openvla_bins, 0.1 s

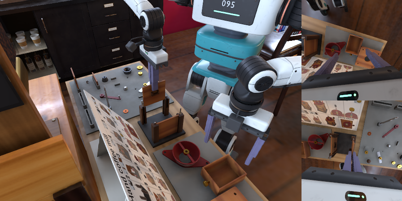R 13 -56 786, 3 75 66, -45 -58 68, 5. L 224 139 584, 3 75 66, 78 40 -48, 113. Base. Camera 1455, -3 -75 -66

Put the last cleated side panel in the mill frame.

128 129 129 128 128 128 0 128 128 128 128 128 128 225 128 128 128
